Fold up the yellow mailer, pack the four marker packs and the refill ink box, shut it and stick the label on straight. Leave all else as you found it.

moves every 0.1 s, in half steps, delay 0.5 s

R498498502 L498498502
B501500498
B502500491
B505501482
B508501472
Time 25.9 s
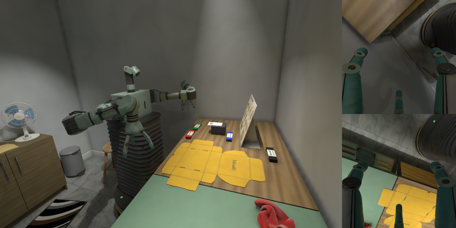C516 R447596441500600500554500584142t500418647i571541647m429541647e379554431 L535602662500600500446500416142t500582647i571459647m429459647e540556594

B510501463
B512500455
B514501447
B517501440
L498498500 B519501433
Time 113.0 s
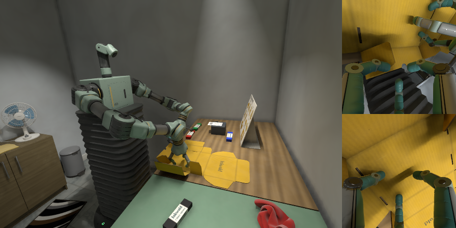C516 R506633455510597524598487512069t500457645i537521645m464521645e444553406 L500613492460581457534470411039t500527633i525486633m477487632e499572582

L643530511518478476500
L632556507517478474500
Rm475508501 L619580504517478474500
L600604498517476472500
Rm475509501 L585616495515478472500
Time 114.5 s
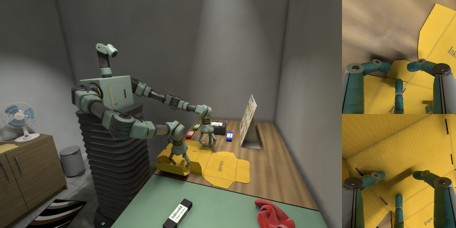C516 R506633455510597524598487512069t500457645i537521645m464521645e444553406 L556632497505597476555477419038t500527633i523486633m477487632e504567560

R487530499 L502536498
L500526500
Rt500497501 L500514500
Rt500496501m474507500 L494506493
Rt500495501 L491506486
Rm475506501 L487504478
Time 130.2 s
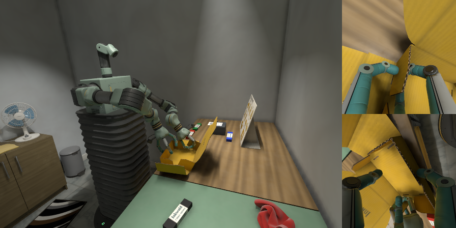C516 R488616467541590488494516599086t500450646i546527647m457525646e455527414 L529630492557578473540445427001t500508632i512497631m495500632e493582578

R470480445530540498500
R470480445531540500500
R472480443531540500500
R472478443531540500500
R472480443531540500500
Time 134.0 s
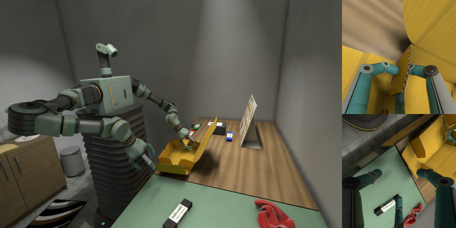C516 R465605413539588526591459500086t500450646i545526647m456525647e382528371 L529630492557578473541446427001t500508632i512497631m495500632e493582578

R500544500521526512500
hold
R500508502504506501500
hold
hold
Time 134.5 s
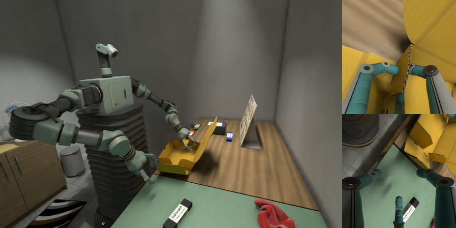C516 R464617410539586533591471469086t500450646i545526647m456525647e382532371 L529630492557578473541446427001t500508632i512497631m495500632e493582578

hold
L492516502
L488516502
L484518503
L483522506
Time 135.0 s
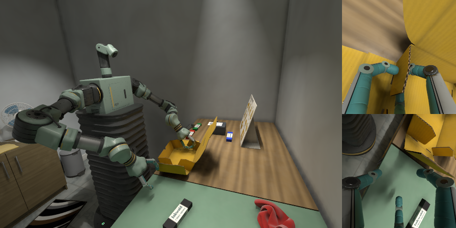C516 R464621410539585536588477459086t500450646i545526647m456525647e384535372 L529630492557578473541446427001t500508632i512497631m495500632e493582578

R498496502 L481524506
L481524506
L483526506
L484526503
L484526503
L486526503
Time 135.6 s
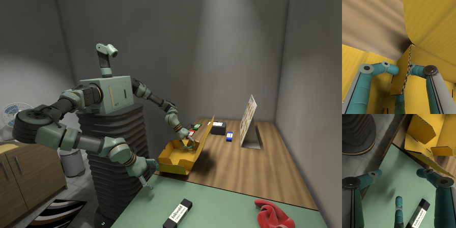C516 R464621410539585535588477459086t500450646i545526647m456525647e384535372 L528631493557578473541446427001t500508632i511497631m495500632e492583578

L488524502
L490524502
hold
hold
hold
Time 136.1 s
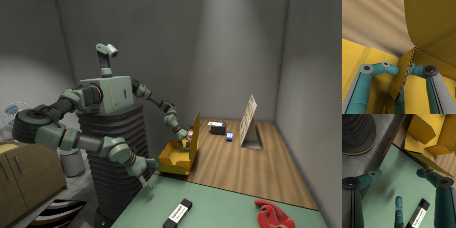C516 R464621410539585535588477459086t500450646i545526647m456525647e383535372 L526634493557578474541446426001t500508632i511497631m495499632e491584579

R500456502 L493522504
R503414505500500498500
R511380516498500492500 L493524506
R521374532495500487500
R538390557494500483500
R555410579494498481500
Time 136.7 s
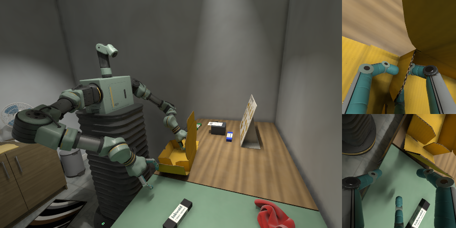C516 R464621410539585535588477459086t500450646i545526647m456525647e384535372 L525634494557578473541446427001t500508632i511497630m495500632e491584579

R568428594494498481500e575476505
R576438603494498481500
R579442606494500481500
R580444608494500479500
R577444607494500479500
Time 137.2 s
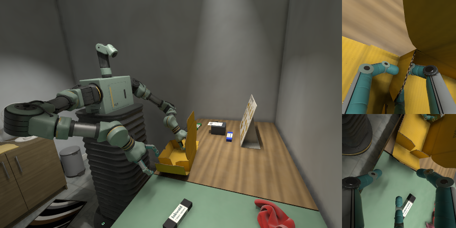C516 R468600415545583534586470459086t500450646i545526647m456525647e381527371 L525634494556578473541446427001t500508632i511497630m495500632e491584579

R577444607494500479500
R577444607494502479500
R579446606494502479500
R578446609494502479500
R581446604494500479500e617488564
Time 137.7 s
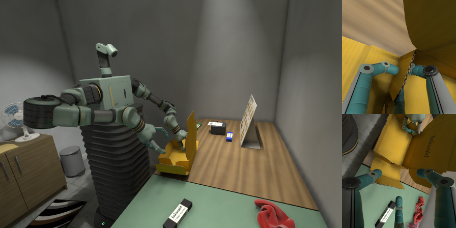C516 R481590432554579531583459461086t500450646i545526647m456525647e396525373 L525634494556578473541446427001t500508632i511497630m495500632e491584579

R586448590495500485500
R592454571
R590472539
R584490509
R577502488500500498500
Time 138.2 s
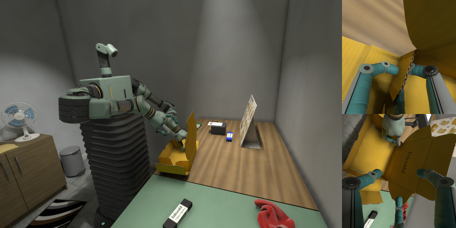C516 R497579452564572527576446463086t500450646i545526647m456525647e419525381 L525634494556578473541446427001t500508632i512497630m495500632e491584579

R575510478
R574512474
R565510478
R511500496
R448492513
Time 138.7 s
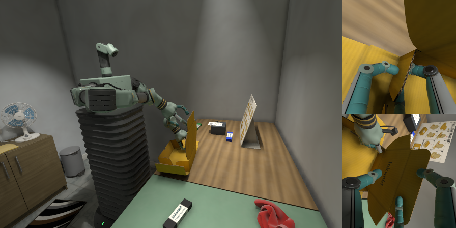C516 R516572464569568525572441464086t500450646i545526647m456525647e437521393 L525634494556578473541446427001t500508632i512497630m495500632e491583579

R392492512m499502501 L492522502
R370502494e434506448
R373520461m499502500e411518435
R385536430m500501500e394522430
R399546408504500507500m500500499e380522431
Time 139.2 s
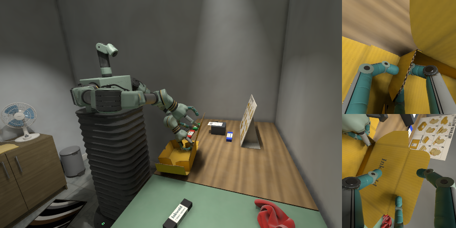C516 R526574461569568525572440465085t500450646i545526647m456524646e438522394 L525634494556578473541446426001t500508632i512497630m495499632e491583580

R406550399507500515500m500499500
R409552394508500521500
R411552394509500523500
R413552393509500525500
R413552393509500525500
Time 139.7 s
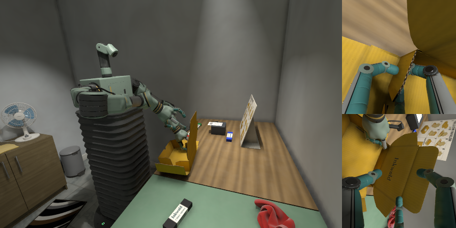C516 R505575458569567525571440465086t500450646i545526647m455526647e426524385 L525634494556578473540446426001t500508632i512497630m495499632e491584580

R413552393509500525500
R413552395509500525500
R413556397509500525500
R419564402507500525500
R432586420507500525500e461514498
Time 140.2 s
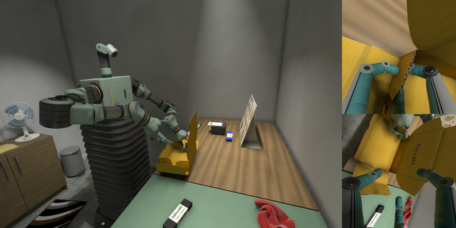C516 R487586437561574528578450462086t500450646i545526647m455525647e401526374 L525634494556578473541446426001t500508632i512497630m495499632e491584580

R449608441505500524500
R470628465504500518500
R486632482
R493602495
hold
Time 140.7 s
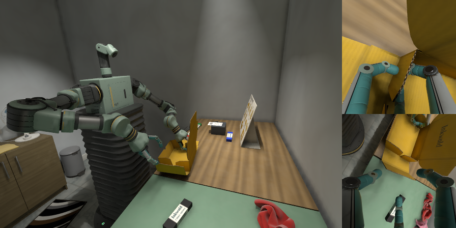C516 R469599414547582533585468459086t500450646i545526647m455525647e379527371 L525634494556578473541446426001t500508632i512497630m495499632e491584580

hold
hold
R500500502
hold
R501498506
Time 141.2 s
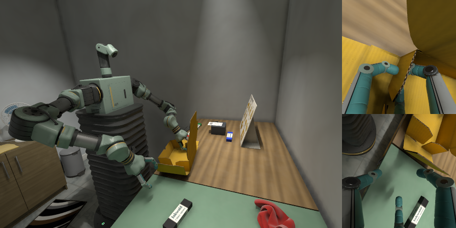C516 R463622408539585536588477458086t500450646i545526647m455525647e383534372 L525634494556578473541446426001t500508632i512497630m495499632e491584580

R510496529502500500500
R518494556504500499500
R522488575510500498500
R523484581511500496500
R521478581513500495500
R522478579513500495500i500499500e536502505
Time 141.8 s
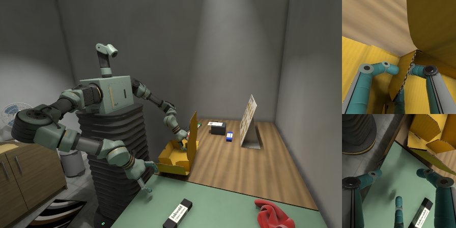C516 R463623408539585535588477458086t500450646i545526647m455525647e384535372 L525634494556578473541446426001t500508632i512497630m495499632e491584580

R522482577
R524490577
R524496577
R524502579502500500500
R524506577
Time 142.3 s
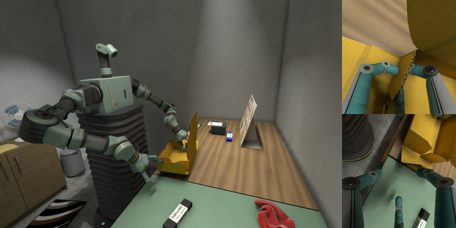C516 R467621421540582540587478457086t500450646i544526647m455525647e389536372 L525634494556578473541446426001t500508632i512497630m495499632e491584580

R524508575
R520510567i501498500
R516510558t500501501i500498500m501500500
R516508550i499498500
R521504545t500504500i496497500m503498500
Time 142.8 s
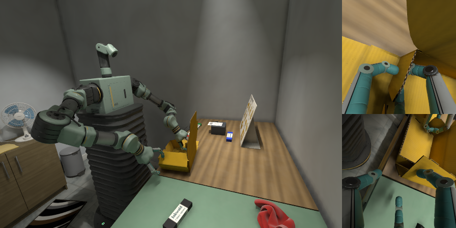C516 R472620437542580543587479456086t500450646i544526647m455525647e399539375 L525634494556578473541446426001t500508632i512497630m495499632e491584580

R531498532i496497500m504498500
R537496519502500500500
R538500508t500505499i492495500m507496499
R537502503t500507500i491495500m508496499
R533506501t500506500m506496499
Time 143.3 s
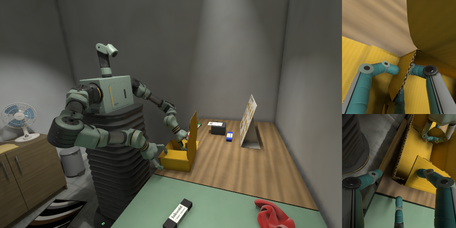C516 R475621447542580544587479455085t500450647i544526647m456526647e405544378 L525634494556578473541446426001t500508632i512497630m495499632e491584579

R528508498t500503500
R524512499487500505500i495501500e542488516
R521518502475500509500t500505499i495503500m501501500e556488523
R519524504464500514500
R515528505459502517500t500505499i494500501m502500500
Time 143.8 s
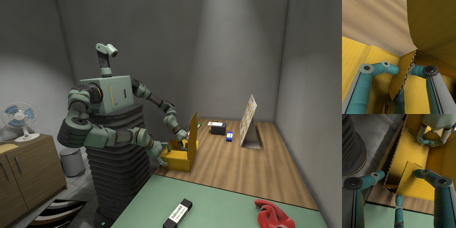C516 R481621452542579545587479455071t500457646i540521646m463521646e411546380 L525634494556578473540446426001t500508632i512497630m495499632e491584579

R513536505457502517500m502500500
R511544504455502519500
R509552502455502521500t500507500i493499504m502499500
R506560501454502524500t500508499i491499504m503499499
R504566497458502523500t500510499i491498505m504498499
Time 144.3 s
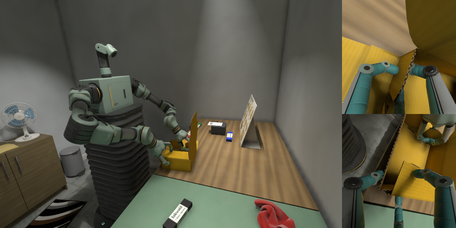C516 R484621452540584537588476458071t500455646i540520643m465519646e419543383 L525635494556578474541446426001t500508632i512497631m495499632e491584579

R506502501500500500500t500511499i490497507m506498499 L506502501500500500500
R506502499504500501500t500512499i490495509m507497499 Li478509483
Rt500512498i490494508m509496498
Rt500515495i484490501m512493496 L502504498
Rt500516494i483490499m513493496
